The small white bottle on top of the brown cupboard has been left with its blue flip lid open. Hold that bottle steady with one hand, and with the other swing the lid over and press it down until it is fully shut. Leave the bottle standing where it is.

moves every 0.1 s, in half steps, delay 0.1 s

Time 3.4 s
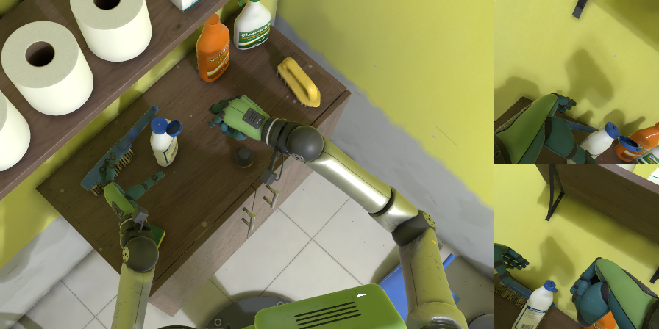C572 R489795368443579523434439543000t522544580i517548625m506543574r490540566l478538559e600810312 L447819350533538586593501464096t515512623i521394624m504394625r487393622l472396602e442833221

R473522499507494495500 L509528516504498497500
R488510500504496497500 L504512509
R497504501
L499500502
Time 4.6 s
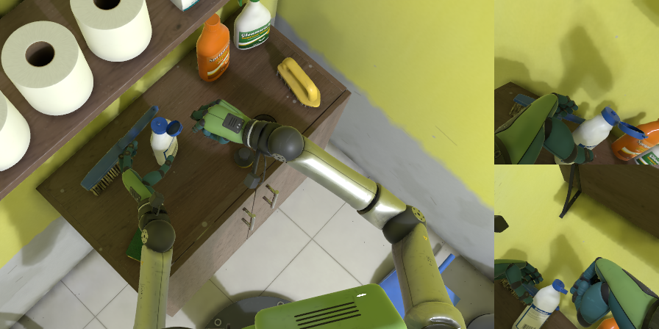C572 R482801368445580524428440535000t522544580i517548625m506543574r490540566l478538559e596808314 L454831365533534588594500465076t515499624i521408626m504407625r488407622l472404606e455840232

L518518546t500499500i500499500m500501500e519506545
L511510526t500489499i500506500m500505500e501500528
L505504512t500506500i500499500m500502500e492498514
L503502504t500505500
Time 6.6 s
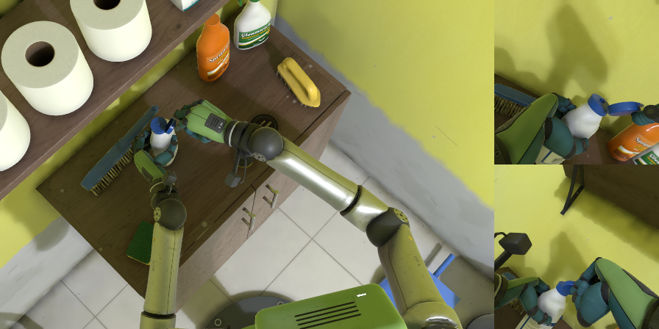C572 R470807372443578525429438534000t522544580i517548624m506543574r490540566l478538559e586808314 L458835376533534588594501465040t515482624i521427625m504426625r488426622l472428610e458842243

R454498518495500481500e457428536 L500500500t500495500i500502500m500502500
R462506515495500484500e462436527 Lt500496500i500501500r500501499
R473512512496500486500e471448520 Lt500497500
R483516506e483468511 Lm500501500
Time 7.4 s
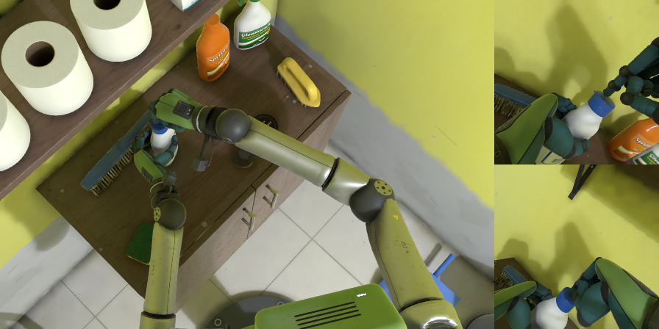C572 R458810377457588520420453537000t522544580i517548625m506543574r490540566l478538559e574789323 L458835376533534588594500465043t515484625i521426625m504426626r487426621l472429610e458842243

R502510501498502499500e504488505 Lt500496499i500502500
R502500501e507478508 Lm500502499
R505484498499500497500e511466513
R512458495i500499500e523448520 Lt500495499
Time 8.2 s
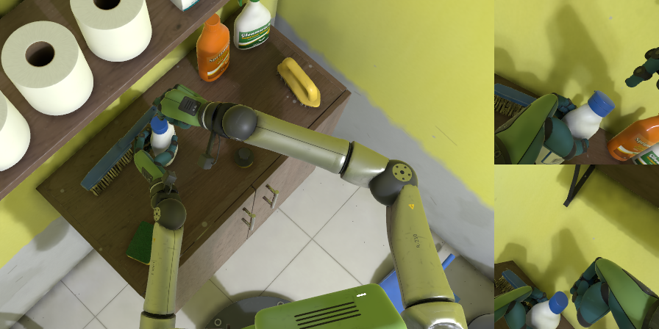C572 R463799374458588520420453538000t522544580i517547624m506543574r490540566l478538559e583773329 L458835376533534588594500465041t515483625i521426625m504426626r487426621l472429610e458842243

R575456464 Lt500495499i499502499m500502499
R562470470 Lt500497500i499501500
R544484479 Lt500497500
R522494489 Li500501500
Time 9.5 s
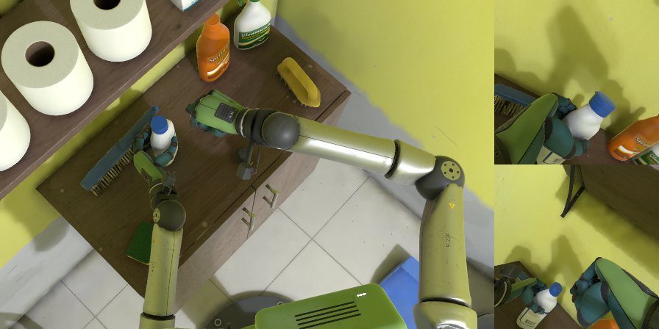C572 R481788366458588520420453538000t522544580i517547624m506543574r490540566l478538559e603769329 L458834375533534588594500465045t515485625i521425625m504425625r487424621l472428610e458842242

L484482455t500505500i500494500m500493500r500494500l500493500
L477472439t500509500i500489500m500489500r500489500l500483499e468486446
L472464430t500513500i500485500m500485500r500485500l501484499e461480435
L473458425t500516499i500485500m500483500r500485500l501485497e460476432
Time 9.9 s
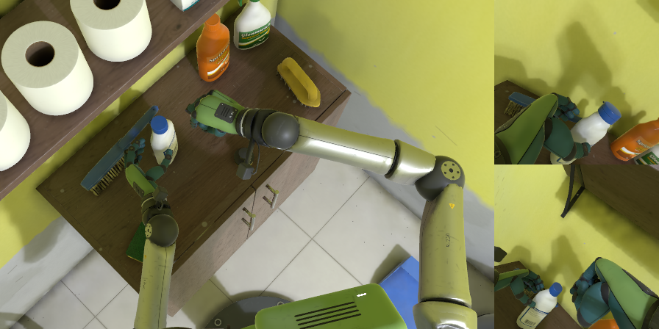C572 R481788366458588520420453538000t522544580i517547624m506543574r490540566l478538559e603769329 L454829364533534588594500465061t515492625i521416625m504416626r487415621l472414610e454840233

L475456429i500487500m500487500r500489500l500490496e462472436
L480458441r500492500l499492497e466474449
L485466457t500503500
L492480477
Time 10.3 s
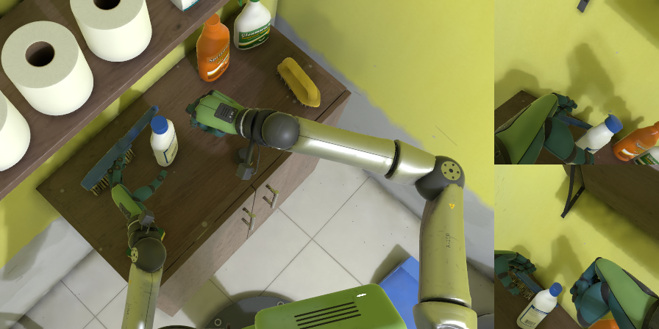C572 R481788366458588520420453538000t522544580i517547624m506543574r490540566l478538559e603769329 L449821351533534588594500465089t515505624i521401625m504401626r487402622l473403606e446835220

hold
hold
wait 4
L500498500
hold
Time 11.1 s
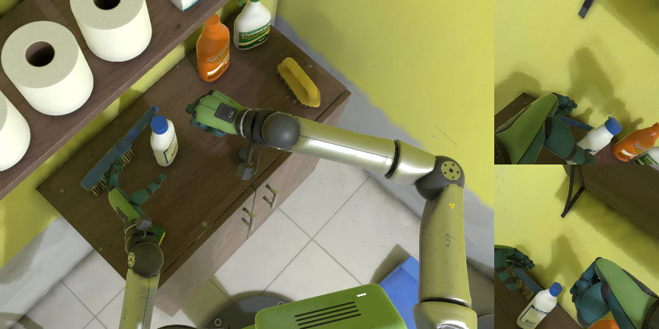C572 R481788366458588520420453538000t522544580i517547624m506543574r490540566l478538559e603769329 L448819348533534588594500465091t515506624i521400625m504401626r487400622l472400605e444833217

hold
hold
hold
hold
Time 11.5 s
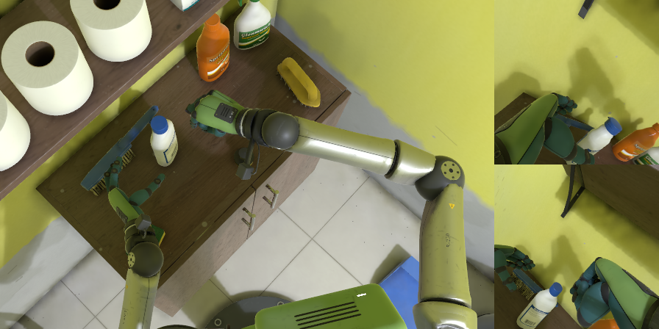C572 R481788366458588520420453538000t522544580i517547624m506543574r490540566l478538559e603769329 L448819348533534588594500465091t515506624i521400625m504401626r487400622l472400605e444833218

hold
hold
hold
hold
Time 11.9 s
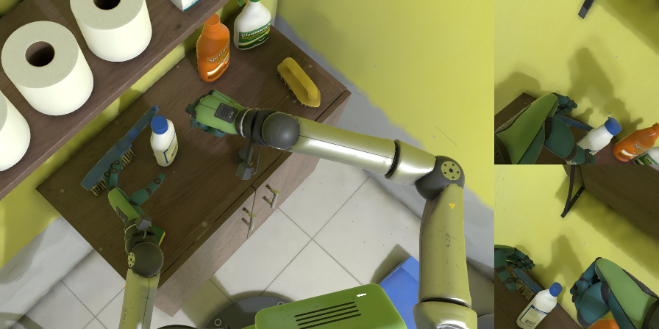C572 R481788366458588520420453538000t522544580i517547624m506543574r490540566l478538559e603769329 L448819348533534588594500465091t515506624i521400625m504401626r487400622l472400605e444833218

done
